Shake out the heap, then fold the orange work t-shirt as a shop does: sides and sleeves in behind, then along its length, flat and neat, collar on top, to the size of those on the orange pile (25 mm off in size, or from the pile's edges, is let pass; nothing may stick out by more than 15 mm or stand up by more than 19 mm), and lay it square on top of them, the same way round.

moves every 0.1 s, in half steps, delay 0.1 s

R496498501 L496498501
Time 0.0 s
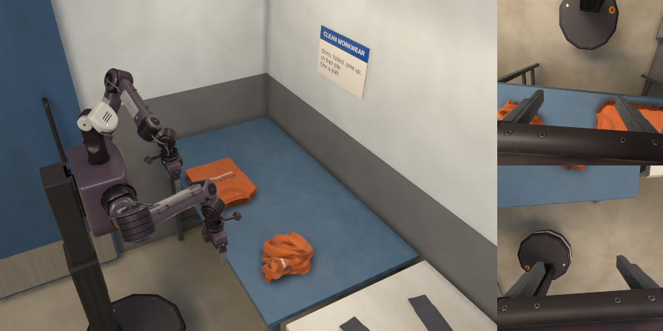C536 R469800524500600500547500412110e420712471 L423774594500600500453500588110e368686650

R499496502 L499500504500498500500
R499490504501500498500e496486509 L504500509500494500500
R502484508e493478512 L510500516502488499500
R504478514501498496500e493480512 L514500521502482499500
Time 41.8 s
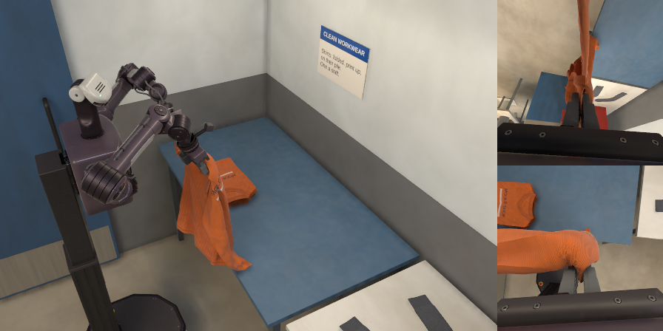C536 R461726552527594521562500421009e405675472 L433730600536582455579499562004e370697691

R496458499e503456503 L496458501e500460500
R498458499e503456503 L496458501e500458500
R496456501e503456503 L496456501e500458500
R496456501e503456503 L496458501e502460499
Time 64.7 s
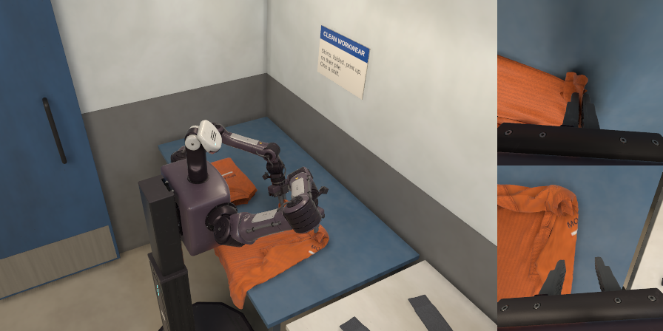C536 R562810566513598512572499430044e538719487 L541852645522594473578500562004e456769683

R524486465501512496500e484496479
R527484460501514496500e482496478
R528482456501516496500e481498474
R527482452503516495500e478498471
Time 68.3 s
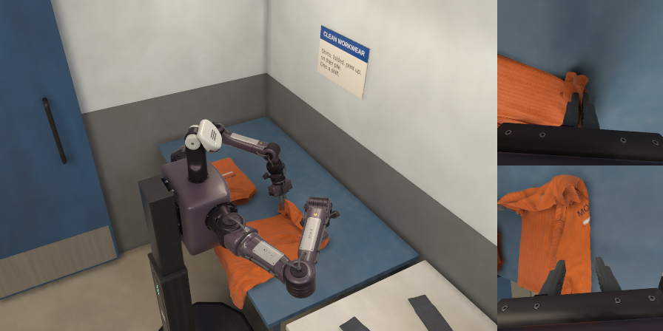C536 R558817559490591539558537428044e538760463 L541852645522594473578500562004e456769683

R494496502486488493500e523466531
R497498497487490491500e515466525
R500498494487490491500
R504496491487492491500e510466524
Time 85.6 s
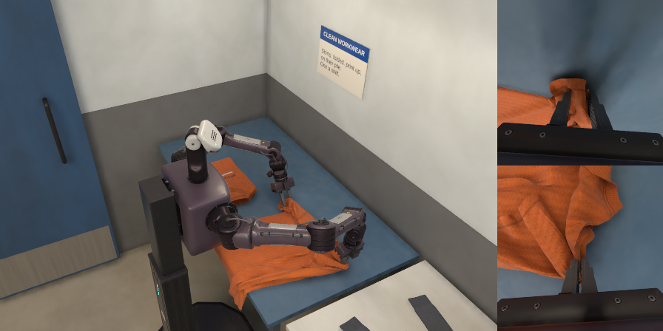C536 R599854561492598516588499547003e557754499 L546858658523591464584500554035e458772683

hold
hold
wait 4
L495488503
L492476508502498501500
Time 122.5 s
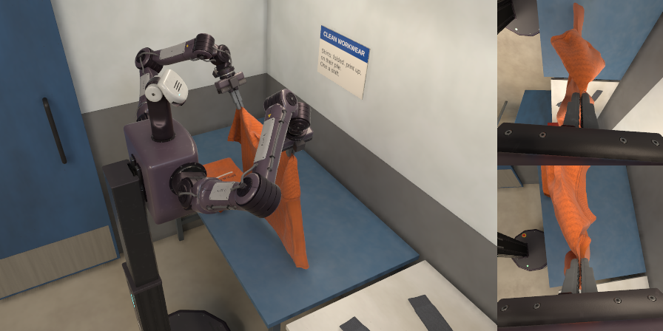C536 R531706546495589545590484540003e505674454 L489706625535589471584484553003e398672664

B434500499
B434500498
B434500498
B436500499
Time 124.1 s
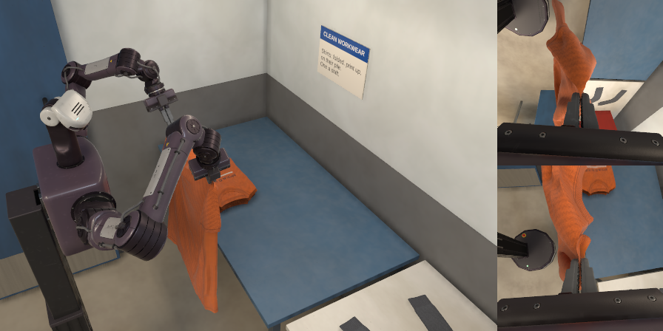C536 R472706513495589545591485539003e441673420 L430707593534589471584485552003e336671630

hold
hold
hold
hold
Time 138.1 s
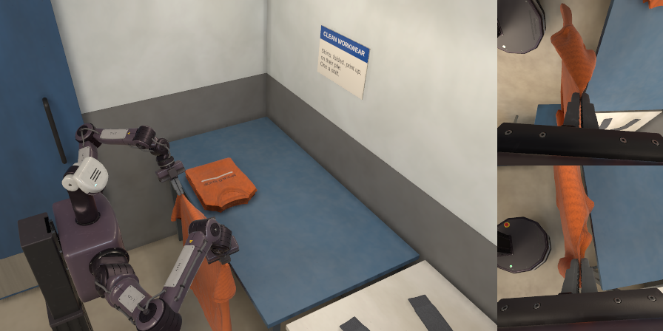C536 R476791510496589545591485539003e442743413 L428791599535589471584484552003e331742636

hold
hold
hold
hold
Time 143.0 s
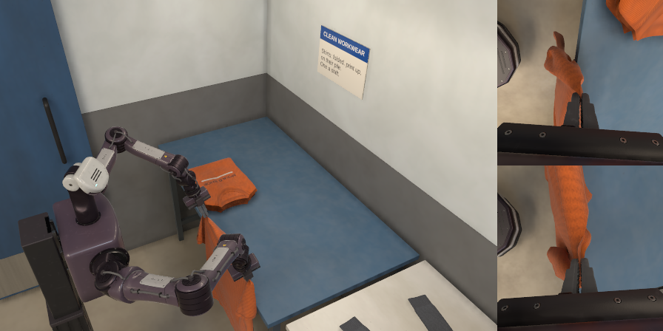C536 R498836525513594530588475541003e462748437 L450836615533594494583474550003e358747637

hold
hold
B501500500
B504500500
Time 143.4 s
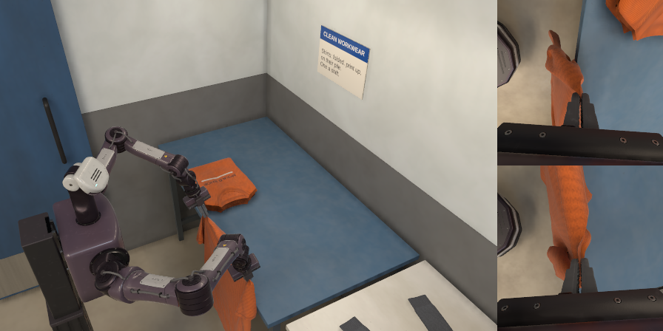C536 R498836525513594530588475541003e462748437 L450836615533594494583474550003e358747637

B509500500
B514500500
B519500500
B523500500
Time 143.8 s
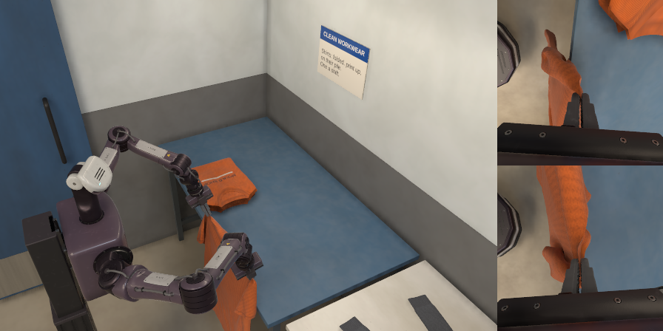C536 R502836527513594530588475541003e465748439 L454836617533594494582474550003e361747638

B528500500
L498498499 B532500500
B535500500
B538500500
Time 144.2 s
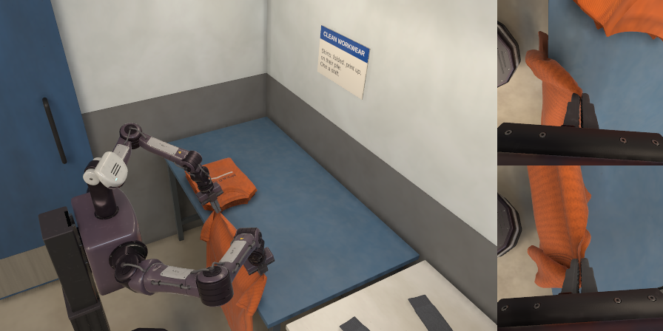C536 R511836532513594530588475541003e476748445 L463836622533594494583474550003e372747644

B542500501
B545500501
B547500500
B548500500
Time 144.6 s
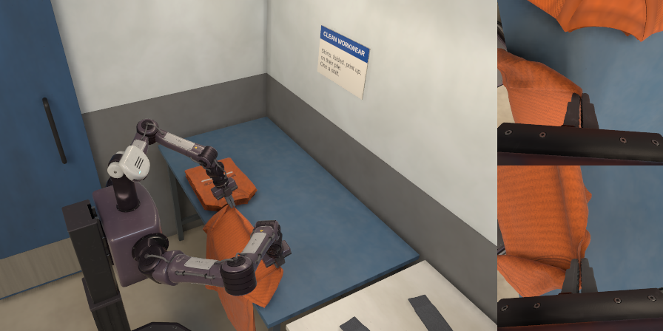C536 R530836542513594530588475541003e492748454 L482836632533594494582474550003e388747653

B550500500
B551500500
B551500500
B551500501
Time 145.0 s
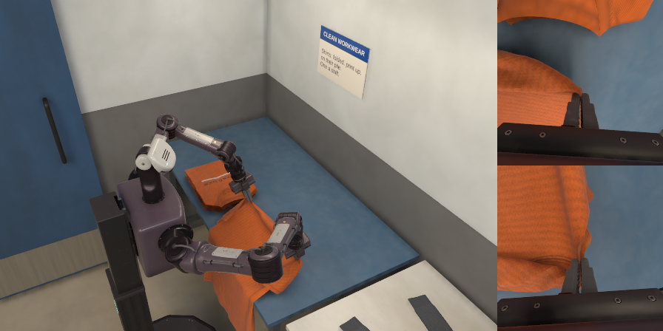C536 R550836553513594530588475541003e512748464 L502836642533594494582474550003e408747663

B551500501
B550500500
B548500500
B546500500
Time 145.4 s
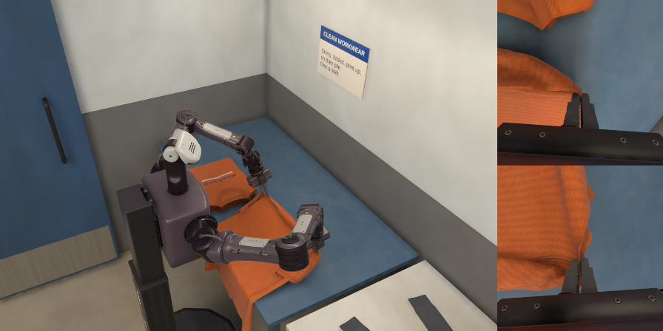C536 R570836564513594530587475541003e532748475 L522836653533594494582475551003e427747674

B544500500
B541500500
B538500500
B535500500
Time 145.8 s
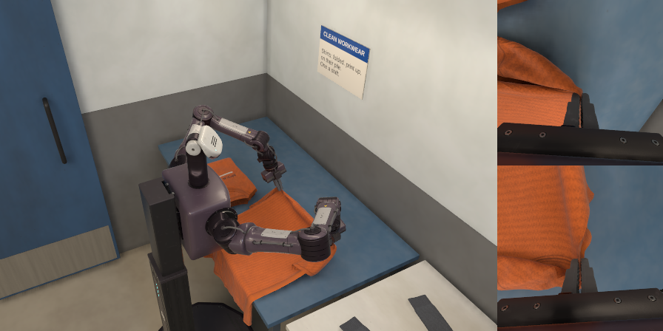C536 R587836573513594530587475541003e549748484 L539836662533594494582475551003e445747683

B531500501
B527500501
B522500500
B518500500
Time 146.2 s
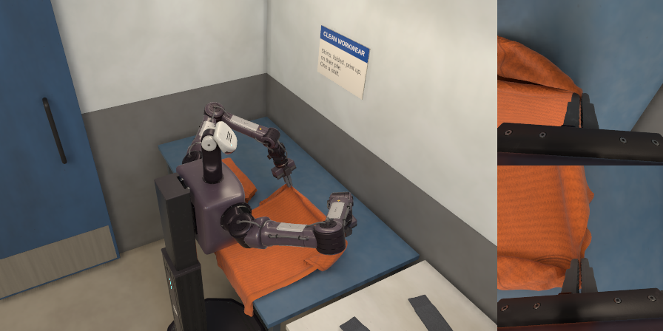C536 R599836580513594530587475542003e562748491 L550836669533594494582475551003e457747690

B513500500
B508500500
hold
hold
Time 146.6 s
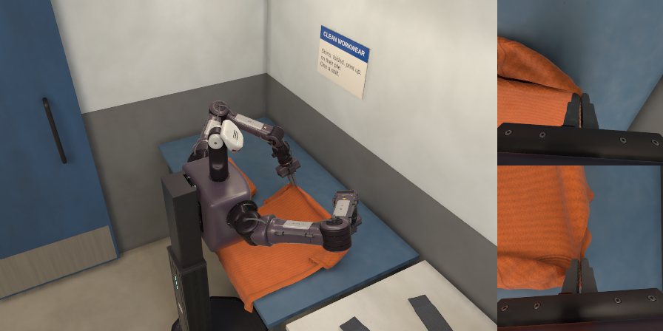C536 R603836582513594530587475541003e567748494 L555836671533594494582475551003e462747693

hold
hold
hold
hold
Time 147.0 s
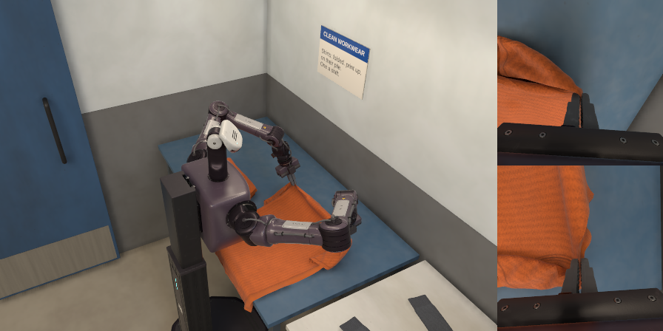C536 R603836582513594530587475541003e567748494 L554836671533594494582474551003e462747693

hold
hold
hold
hold
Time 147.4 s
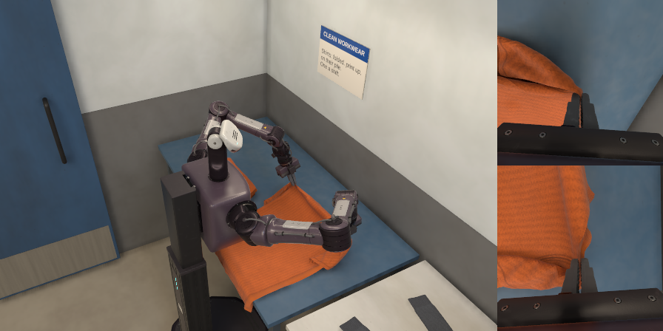C536 R603836582513594530587475541003e567748494 L554836671533594494582474551003e462747693

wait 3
R505500503501500498500 L505500503501500498500
R514502507501500496500 L512502507503500497500
R524506512500502494500 L522506513505498495500
R531510517502502491500 L529510517505498495500
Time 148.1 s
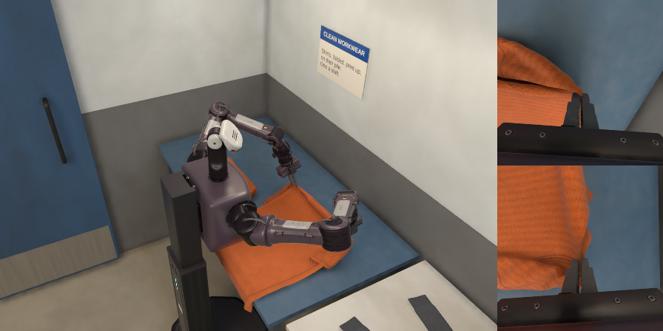C536 R604837582514594531587473541003e568748495 L556837672534594495582473550003e463747693

R538512519503502489500 L537512521506498492500
R543512522503502489500 L543512524508498490500
R545512521503502489500 L541512524508496492500
R545512521505502486500 L541514524508496492500
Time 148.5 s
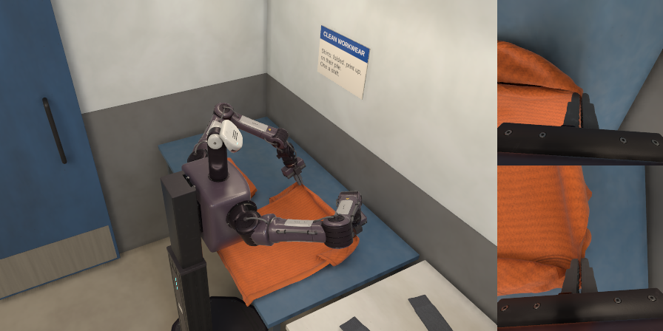C536 R613840587521592532586467539003e570750500 L564840677539592500579466550003e468749692

R538518519503502489500 L537518521508498492500
R531524515502502491500 L529526517506498492500e524528498
R519536510e511530520 L517536510
R505544503 L503544503
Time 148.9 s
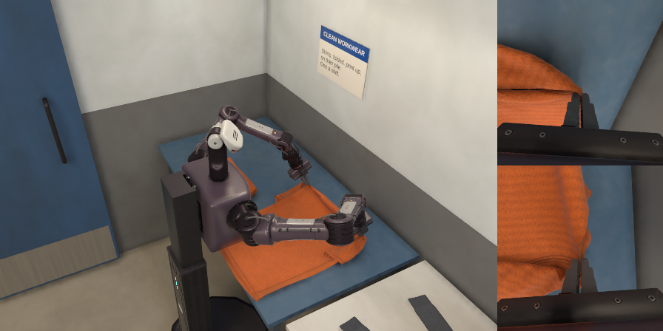C536 R622844592528590534583460537003e572753505 L573844682544590506576459550003e474753691

R485536491499500502500 L486534493499502502500
R468520481497498505500 L469520483498502507500
R457510476496498507500 L455510477496502507500
R450508474496498509500 L450508474496502509500
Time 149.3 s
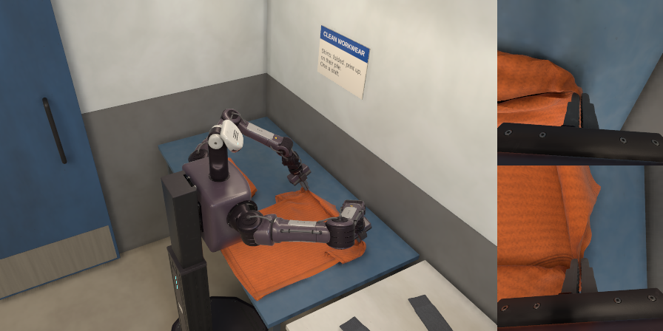C536 R620852590527591533584461538003e573757505 L571852680542591504578461550003e475757692

R450508474494498510500 L450508474496502509500
R452508473494498510500 L452508473494502510500
R452508473494498510500e495510483 L452510475494500510500
R450510474494498510500e496514485 L452510475494502510500e492496502
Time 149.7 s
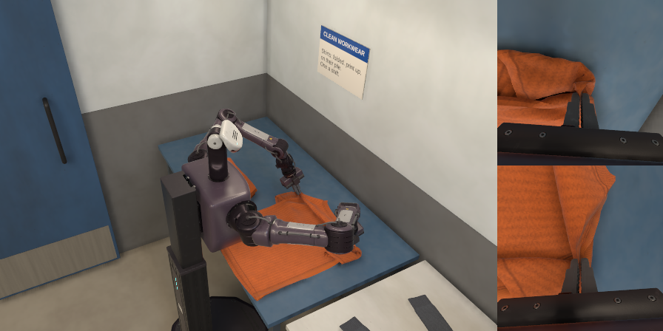C536 R609854585520593530586469541003e572757500 L560854675536593500581469550003e470757693

R449512472494498510500 L450510474495502512500e494498502
R452512473494498510500 L452510473495502512500e491510504
R457512476494498510500 L455512477494502510500e489518505
R461510479494498510500 L462510481496502507500e489516505
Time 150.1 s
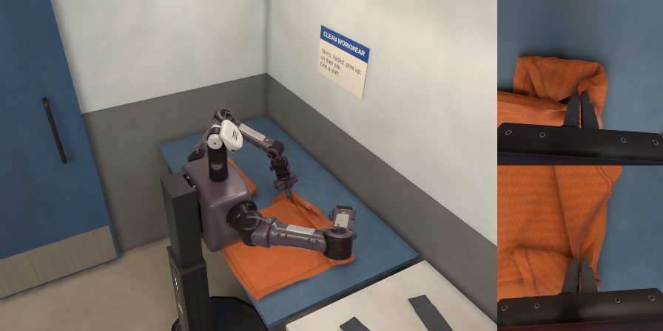C536 R599857579513596526587476543003e570759495 L550857669528596496584477550003e467758695

R469508483496498507500 L469506485498502507500
R480506487497500505500 L479504489497500505500
R487506491 L490502494499500502500
R495504495499500502500
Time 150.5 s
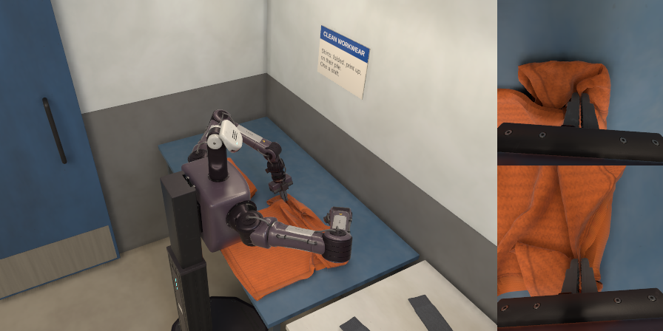C536 R593858576508597524588482544003e569760493 L543858666524597493585482550003e464760695

L498500499
L498500499
R500502500 L500498500
R512498505 L510494506
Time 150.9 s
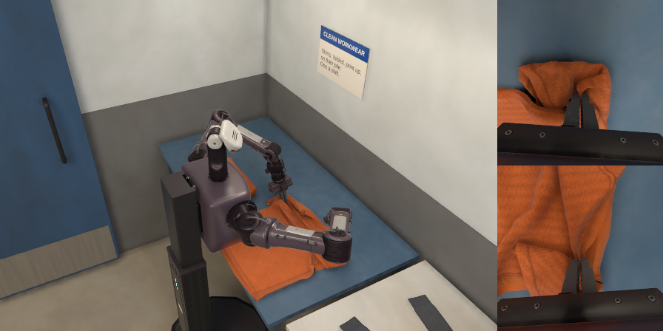C536 R592858575507597524588483544003e569760493 L543859665524597493585483550003e464760695

R523494510 L522490513
R529492515 L529490515
R529490515 L526490514
R517492508 L514492507
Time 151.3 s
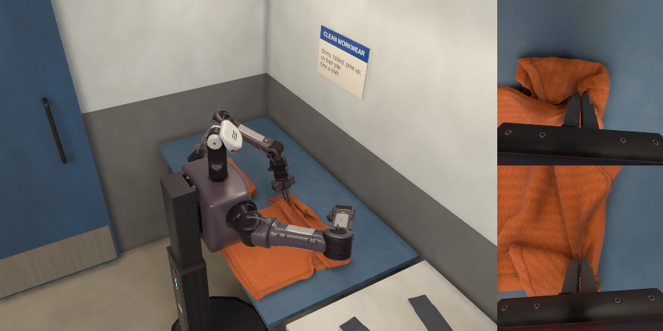C536 R596857578507597523588483544003e571759496 L547857668524597493585483550003e466759695

hold
hold
L498498501
hold
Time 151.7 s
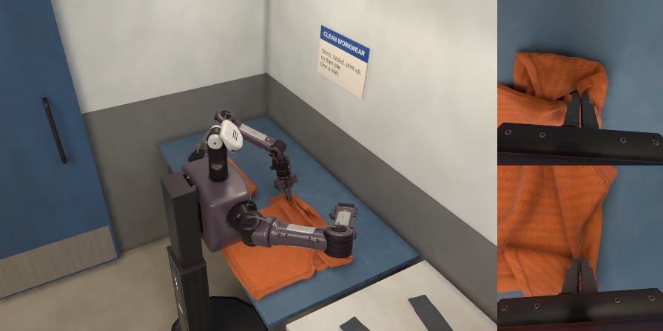C536 R598856579507597523588483544003e571759497 L549856668523597493585483550003e468759694

hold
R498500499500500500530 L498498499500500500530
L498498499
hold
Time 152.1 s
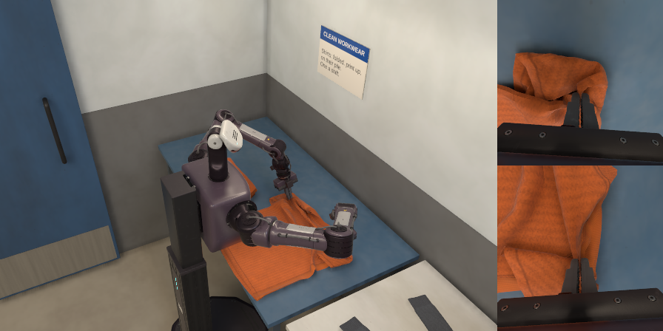C536 R598856579507597524588483544003e571759497 L549856669524597493585483550003e468759694

hold
hold
hold
hold
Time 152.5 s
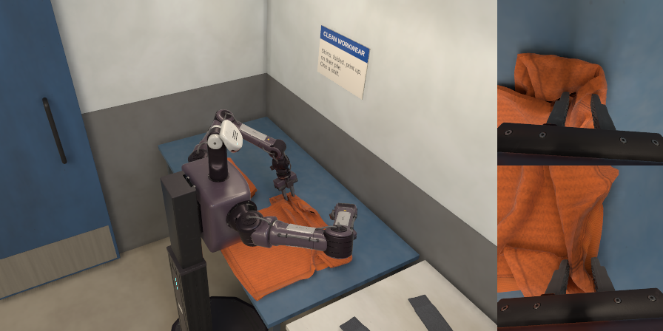C536 R599856579507597523588483544033e571759497 L550856669523597493585483550033e468759694

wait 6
R497486497 L496488499
R495474495 L492474500
R492458494 L489458499
R492446492 L487448497e489476499
